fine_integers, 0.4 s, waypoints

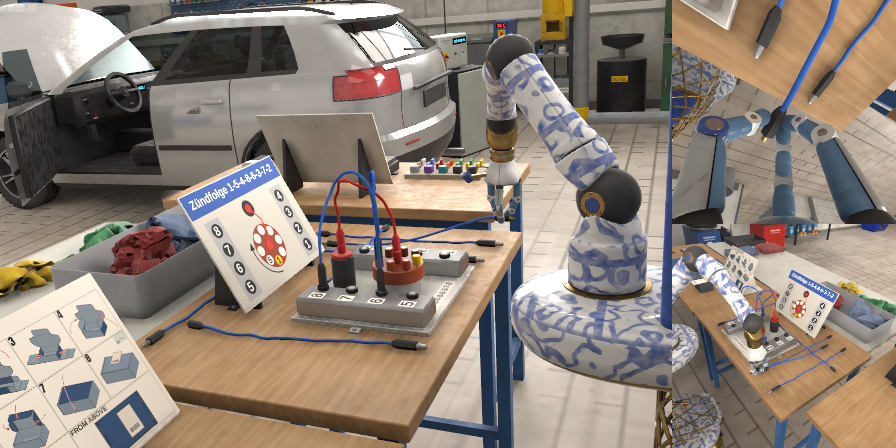R 336 -414 931, 2 -9 -100, 1 -100 9, 8, tips 0 -26 145, 5 2 147, -5 2 147. Base. Camera -21 1356 1496, 40 -86 -30, -91 -40 -9
33553,-41374,93097,30551,140,345,792,0,-2564,14471,498,167,14698,-466,175,14682,0,0,0

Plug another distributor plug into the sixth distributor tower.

24679,-38222,106960,30615,146,286,2755,0,-179,13318,-2793,-1590,11677,2740,-1597,11749,2,4,1
